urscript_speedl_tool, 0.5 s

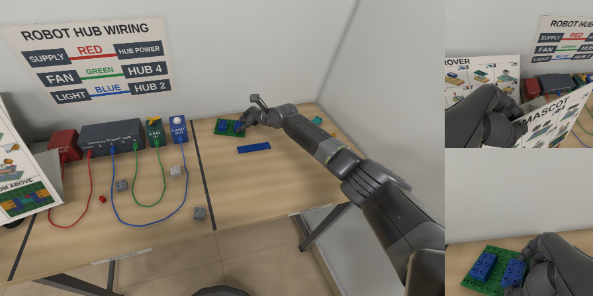R 76 542 621, -62 78 8, 15 2 99, 28, tips 15 17 124, 15 74 125, 7 45 63, -10 42 56, -22 42 51. L -636 221 244, 65 76 -2, 30 -29 -91, 0, tips 16 -41 124, 21 -53 126, 5 -51 124, -12 -48 121, -28 -50 110. Base. Head -9 45. Camera 572, 1 74 67, 100 -1 0

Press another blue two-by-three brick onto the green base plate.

speedl(in_tool([-0.013, -0.003, 0.012, 0.00, 0.00, 0.00]), a=5) # right
rq_move(226) # right
set_thumb([0.006, 0.056, -0.030]) # right
set_index([0.010, -0.055, -0.032]) # right
set_middle([0.000, 0.000, 0.000]) # right
set_ring([0.000, 0.000, 0.000]) # right
set_little([0.000, 0.000, 0.000]) # right
speedl(in_tool([0.000, 0.001, 0.000, 0.00, 0.00, 0.00]), a=5) # left
rq_move(255) # left
set_thumb([0.000, 0.000, 0.000]) # left
set_index([0.000, 0.000, 0.000]) # left
set_middle([0.000, 0.000, 0.000]) # left
set_ring([0.000, 0.000, 0.000]) # left
set_little([0.000, 0.000, 0.000]) # left
set_base([0.000, 0.000, 0.000])
set_head([0.00, 0.00])
